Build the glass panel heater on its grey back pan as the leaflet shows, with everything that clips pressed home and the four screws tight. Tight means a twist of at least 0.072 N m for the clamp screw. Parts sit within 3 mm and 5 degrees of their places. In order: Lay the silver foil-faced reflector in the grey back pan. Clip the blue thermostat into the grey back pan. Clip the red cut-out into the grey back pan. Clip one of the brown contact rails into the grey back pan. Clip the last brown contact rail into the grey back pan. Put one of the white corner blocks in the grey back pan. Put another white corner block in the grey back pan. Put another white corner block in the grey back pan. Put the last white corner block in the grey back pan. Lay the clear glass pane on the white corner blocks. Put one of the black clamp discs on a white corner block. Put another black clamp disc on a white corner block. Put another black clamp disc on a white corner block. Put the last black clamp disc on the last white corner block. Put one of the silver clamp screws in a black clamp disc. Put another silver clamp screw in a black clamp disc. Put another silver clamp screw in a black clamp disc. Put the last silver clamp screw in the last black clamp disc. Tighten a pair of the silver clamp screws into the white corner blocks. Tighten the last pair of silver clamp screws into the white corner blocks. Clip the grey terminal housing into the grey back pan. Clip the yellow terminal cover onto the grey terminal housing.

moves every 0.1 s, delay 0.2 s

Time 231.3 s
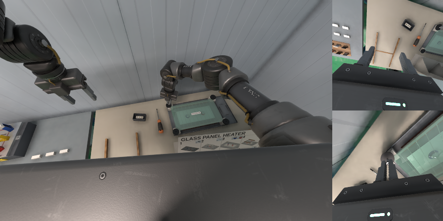C560 R506675364500600500595499468007e549576332 L419593315500600500598500521070e367507287

R501502500
hold
hold
hold
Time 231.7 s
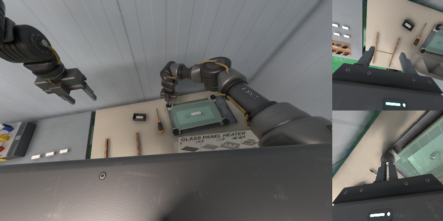C560 R506676364500600500595499468007e548577332 L419593315500600500598500521070e367507287

R500503500
R500506500
R500508499
R500507500
R500506500
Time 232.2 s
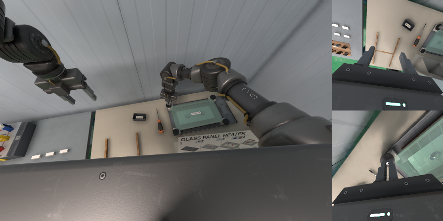C560 R506677364500600500595499468007e548578332 L419593315500600500598500521070e367507287

R500505500
hold
hold
hold
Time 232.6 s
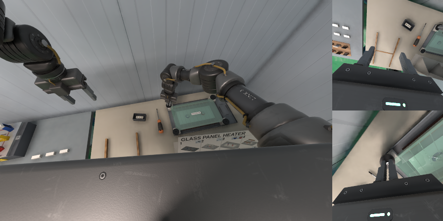C560 R506679364500600500595499468007e547580331 L419593315500600500598500521070e367507288

R500502500500500500511
hold
hold
hold
hold
